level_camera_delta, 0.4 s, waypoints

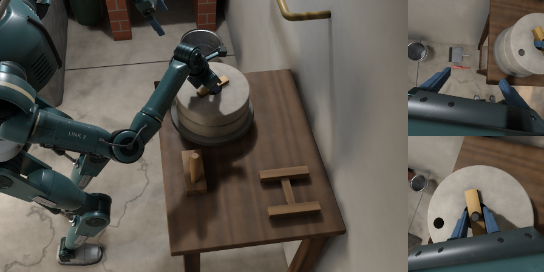R 39 1023 929, 36 89 28, 61 0 -79, 32. L -129 945 1152, 42 91 0, -2 1 -100, 110. Base. Camera 1148, 1 81 58, 100 -1 0

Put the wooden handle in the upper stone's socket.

R499463497499501500500 L501500500500501500500 B500500500
